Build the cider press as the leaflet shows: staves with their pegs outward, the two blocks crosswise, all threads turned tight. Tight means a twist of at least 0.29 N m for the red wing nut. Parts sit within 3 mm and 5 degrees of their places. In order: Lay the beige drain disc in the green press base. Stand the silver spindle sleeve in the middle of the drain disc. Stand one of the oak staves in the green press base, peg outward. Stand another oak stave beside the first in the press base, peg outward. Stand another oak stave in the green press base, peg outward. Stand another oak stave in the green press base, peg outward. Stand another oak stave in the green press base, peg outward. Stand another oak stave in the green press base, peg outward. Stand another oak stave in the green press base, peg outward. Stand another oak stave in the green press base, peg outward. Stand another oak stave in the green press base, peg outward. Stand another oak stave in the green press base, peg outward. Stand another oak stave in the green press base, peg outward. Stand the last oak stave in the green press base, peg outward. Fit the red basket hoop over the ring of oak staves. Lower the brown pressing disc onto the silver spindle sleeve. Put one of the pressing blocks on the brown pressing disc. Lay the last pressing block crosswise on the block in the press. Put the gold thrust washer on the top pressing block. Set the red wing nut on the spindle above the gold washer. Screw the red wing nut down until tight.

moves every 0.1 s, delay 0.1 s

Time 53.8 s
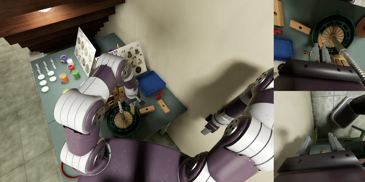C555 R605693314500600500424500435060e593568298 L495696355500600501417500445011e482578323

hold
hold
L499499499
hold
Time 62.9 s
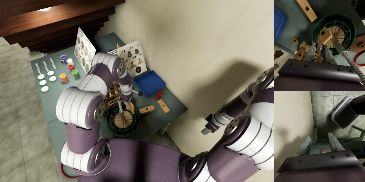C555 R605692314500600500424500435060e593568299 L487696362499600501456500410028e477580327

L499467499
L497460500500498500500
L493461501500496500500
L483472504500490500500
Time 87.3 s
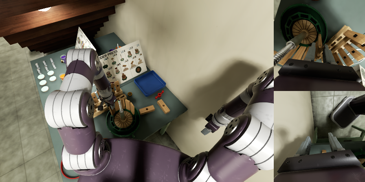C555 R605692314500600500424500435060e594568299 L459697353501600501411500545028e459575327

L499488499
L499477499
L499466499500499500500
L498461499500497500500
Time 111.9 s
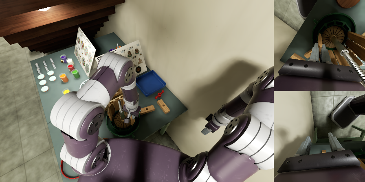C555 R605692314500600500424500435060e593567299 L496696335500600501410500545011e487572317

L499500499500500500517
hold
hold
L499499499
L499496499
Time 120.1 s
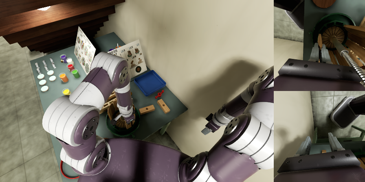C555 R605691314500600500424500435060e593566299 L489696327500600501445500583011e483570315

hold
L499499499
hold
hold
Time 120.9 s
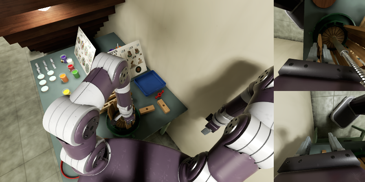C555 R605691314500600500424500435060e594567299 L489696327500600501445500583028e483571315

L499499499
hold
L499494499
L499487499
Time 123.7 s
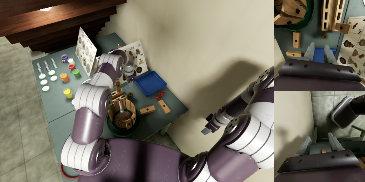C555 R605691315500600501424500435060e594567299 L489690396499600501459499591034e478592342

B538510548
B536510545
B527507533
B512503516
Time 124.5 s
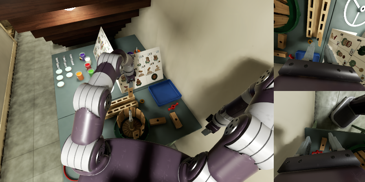C555 R605691314500600501424500435060e594566300 L489690395500600501459499591034e477590342

hold
hold
hold
hold
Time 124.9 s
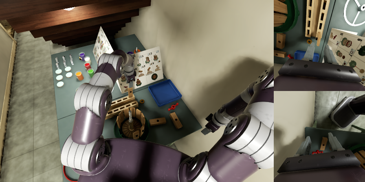C556 R605692313500600500424500435060e594567298 L490691394500600500459500591034e477592339

hold
L500504499
L500510500
L500517499
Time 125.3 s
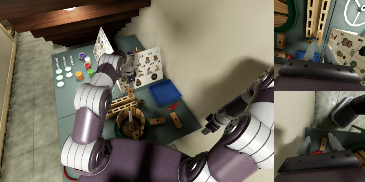C555 R605691314500600500424500435060e594567299 L490692395500600500459500591034e477592341

L499521498
L499522497
L499519498
L500514499
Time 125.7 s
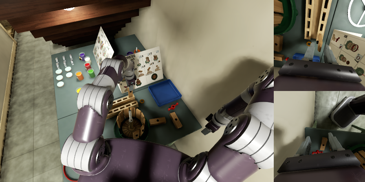C555 R605691314500600500424500435060e594567299 L490701394500600500459500591034e478599342

L499509499
hold
L499500499
hold
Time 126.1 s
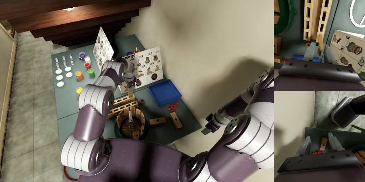C555 R605691314500600500424500435060e594567299 L490705394500600500459500591034e478603342

L500499499501500500466
hold
hold
hold
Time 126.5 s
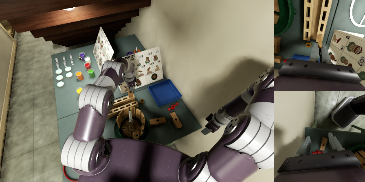C555 R605691314500600500424500435060e594567299 L490705394500600501459499591011e478602342

L499498499
L499494499
L499488499
L499479498
L498472497
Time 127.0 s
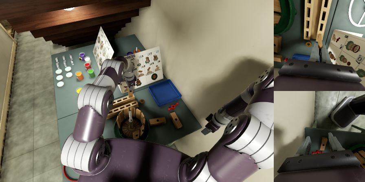C555 R605691314500600500424500435060e594567299 L490702394500600501459499591011e478600342

L494470492
L487473485
L478484474499499500500
L471494465
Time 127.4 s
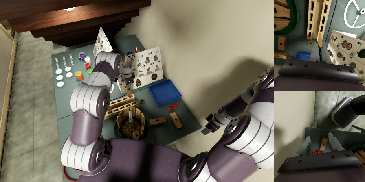C555 R605691314500600500424500435060e594567299 L486690390500600502459498591011e476588339

L468500462499498500500
L469502464499497500500
L477502473
L486502483499499500500
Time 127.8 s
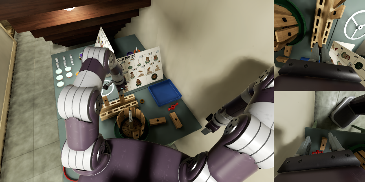C555 R605691314500600500424500435060e594567299 L473690375500600501456499590011e469578333

L494501492
L498500496
hold
hold
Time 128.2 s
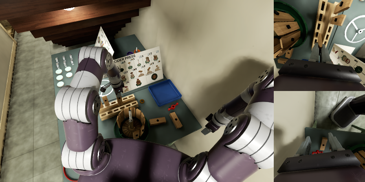C555 R605691314500600500424500435060e594567299 L471691372500600500456500590011e467577332

B500501501
B494505511
B483512528
B474519544
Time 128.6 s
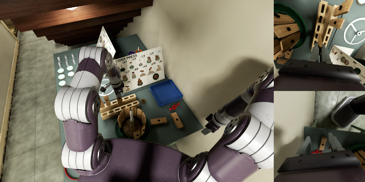C556 R604692313499600500424499435060e593567297 L470691371499600500456500590011e467577332

B469523552
B469523551
B476519542
B486511525
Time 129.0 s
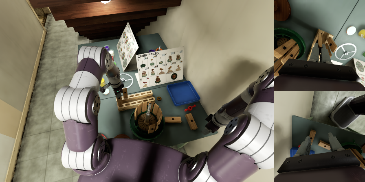C555 R606691314501600500424501435060e598566299 L472691372501600501456500590011e472576334

hold
hold
hold
hold
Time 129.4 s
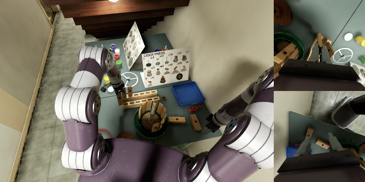C555 R605692314500600500424500435060e593567299 L471691372500600500456500590011e466577332

hold
hold
hold
hold
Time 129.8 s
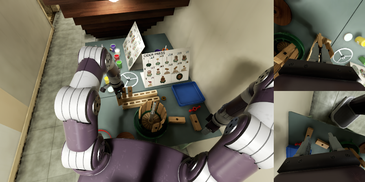C555 R605691314500600500424500435060e595567299 L471691372500600500456500590011e468577332

hold
hold
L504498493500501500500
L510496485500503500500
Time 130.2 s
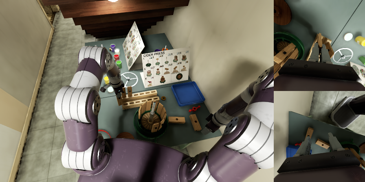C555 R605691314500600500424500435060e594567299 L471691371500600500456500590011e467577332

L520494473500507500500
L529493462500510500500
L536492455500513500500
L539491451499515499500
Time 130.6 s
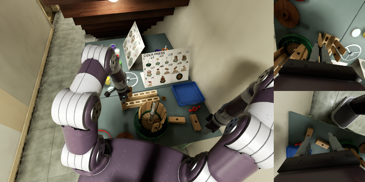C555 R605691314500600500424500435060e594567299 L482689358499600501467499594011e473572326

L540491450499517499500
L540491450499518499500
L540491450499520499500
L539491451498521499500
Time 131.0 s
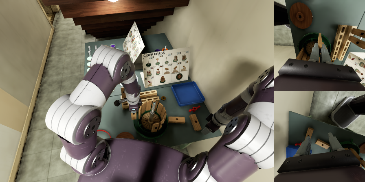C555 R605691314500600500424500435060e594567299 L500685337500600501493499600011e485565315

L538493454498522499500
L536495460499521499500
L530501476499516499500
L522506491499510499500
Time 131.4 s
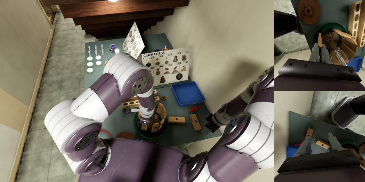C555 R605691314500600500424500435060e593567299 L516683319500600501524499597011e496561302

L513507503499506499500
L506506508
L501504505
hold
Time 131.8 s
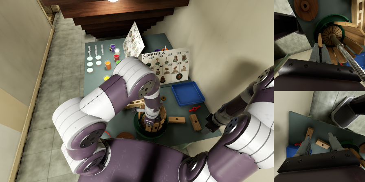C555 R605692314500600500424500435060e593567299 L522686320500600500531500595011e500565302

hold
L499499499
hold
L499501500
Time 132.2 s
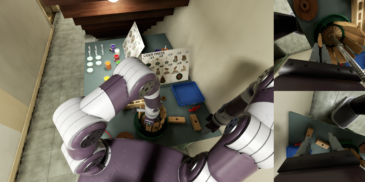C555 R605691314500600500424500435060e593567299 L522686321501600500531500595011e500565303

L498503500
L498507499500500501500
L499511499
L499514499500499500500
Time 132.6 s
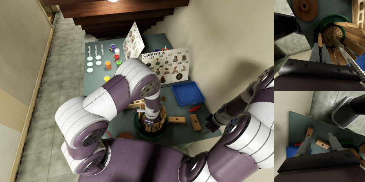C555 R605691314500600500424500435060e594567299 L521689321499600500531501595011e501567304

L499515499
L499513499
L499509499
L498504499
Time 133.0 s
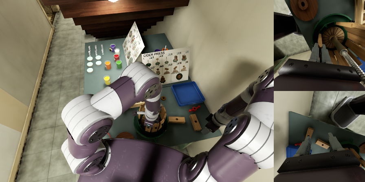C555 R605691314500600500424500435060e593567299 L521695321499600500530501595011e504572306

hold
hold
hold
L499499500500500500500
hold
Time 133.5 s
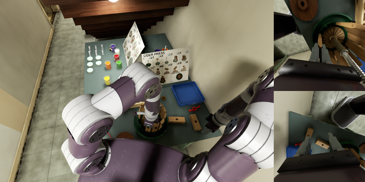C555 R605692314500600500424500435060e594567299 L521696321500600500530500595011e504573306

hold
hold
L499499499500500500517
hold
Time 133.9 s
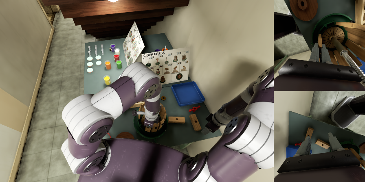C555 R605691314500600500424500435060e593567299 L521696321500600500530500595014e504573306

hold
L499496499
L498490498
L498477498
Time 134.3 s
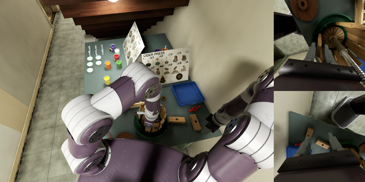C555 R605691314500600500424500435060e593567299 L521694321500600500530500595028e504572306

L499464499
L498459504500499500500
L495461509500497500500
L489474521500493501500
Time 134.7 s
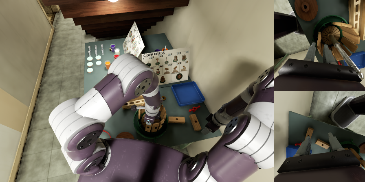C555 R605691314500600500424500435060e593567299 L521679322500600500529500596028e498561302

L484490535500489501506
L479505546499487500500
L476513553500486500500
L475517555501486501500
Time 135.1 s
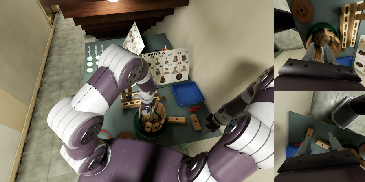C555 R605691314500600500424500435060e593567299 L514677339500600499513501599034e492560308

L474518555501487501500
L474518555501488500500
L474517555502489500500
L474517556502491500500
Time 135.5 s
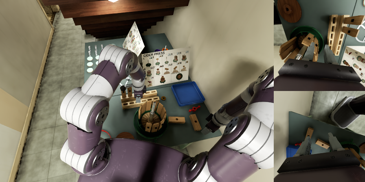C555 R605691314500600500424500435060e594567299 L503685363500600498494502600034e487570323

L474518556502492500500
L475517553501493501500
L478515548501494501500
L483512537502495500500
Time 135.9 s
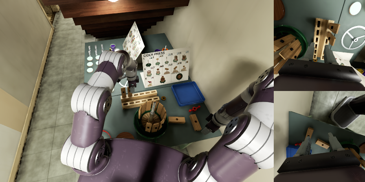C555 R605691314500600500424500435060e594567299 L493692386500600498482502598034e480585336

L488508523502497500500
L493503511
hold
hold
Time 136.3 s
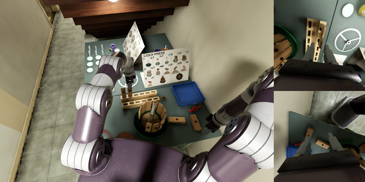C555 R605691314500600500424500435060e594567298 L489695395500600499479501598034e477595342

hold
L500505501
L500511502501500500500
L499518501
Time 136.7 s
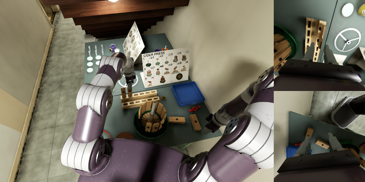C555 R605691314500600500424500435060e594567299 L489697396500600500479500598034e477596342

L499521501
L499518501
L500512500501500500466
L500506499
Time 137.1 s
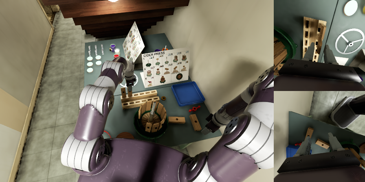C555 R605691314500600500424500435060e594567299 L489705397500600500479500598034e477604343

hold
hold
L499498499
L499494499
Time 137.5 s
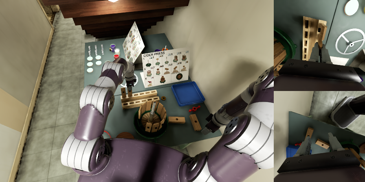C555 R605691314500600500424500435060e594567299 L489706397500600501479499598011e477605344

L499488499
L499477499
L499468497500501500500
L501466489500503500500
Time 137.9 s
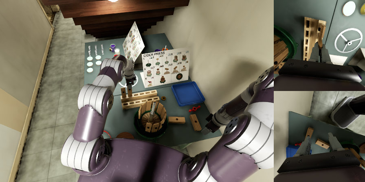C555 R605691314500600500424500435060e594567298 L489699396500600501479499598011e477600343

L502470477500506500500
L504477461500511500500
L505483448499514500500
L506487440498517500500
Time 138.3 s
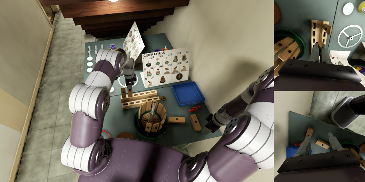C555 R605691314500600500424500435060e594567298 L490688384500600502491498600011e478584336

L506489437498519500500
L506490436499520500500
L508491437499521500500
L513491440498523500500
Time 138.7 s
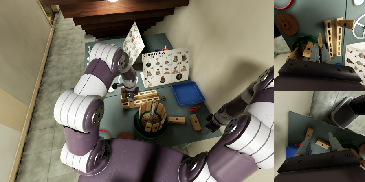C555 R605691314500600500424500435060e594567299 L494683357500600502520498598011e480569324

L520491444498526500500
L528493450499529500500
L533497457499530500500
L529504466498525499500
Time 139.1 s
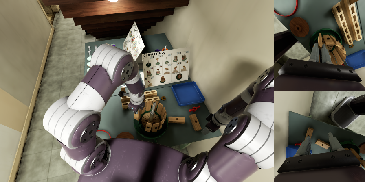C555 R605691314500600500424500435060e594567299 L504680335500600502557499582011e487561311

L521511477498518499500
L511513488499510499500
L503511495
L500506498
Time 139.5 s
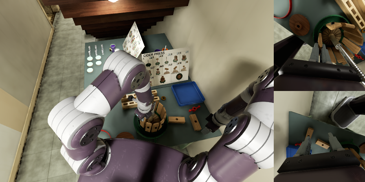C555 R605692314500600500424500435060e593567299 L512685327500600500574500567011e494563307

hold
hold
hold
hold
